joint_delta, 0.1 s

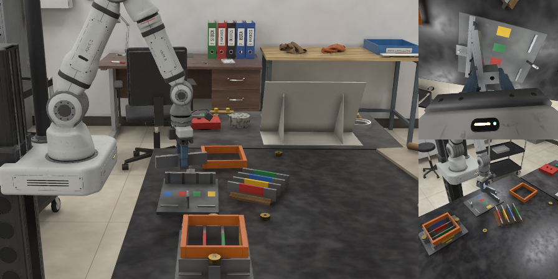R joints -5 20 137 1 23 -14, 412 31 119, 0 1 -100, 31 -95 -1, 44. Torso joints 534. Base. Camera 543 -1612 719, -3 95 -31, 100 3 1

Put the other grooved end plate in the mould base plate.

R595506475490522507490 B500500500
